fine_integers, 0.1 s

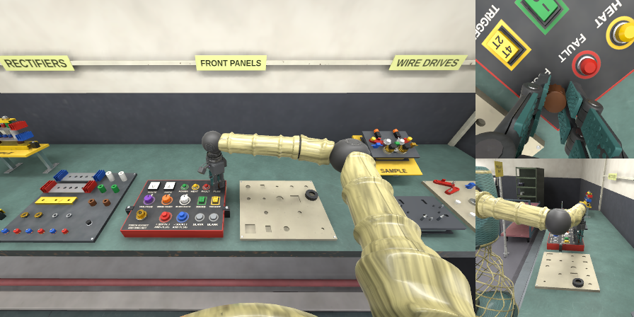R 749 -50 877, 0 0 -100, 96 29 0, 23. Base. Head -12 38. Camera 123 -18 1506, 77 -16 -61, -21 -98 0
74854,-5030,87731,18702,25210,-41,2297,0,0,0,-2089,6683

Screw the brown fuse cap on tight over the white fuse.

74849,-5076,87737,23833,20485,90,2,7,-3,2,-2076,6676
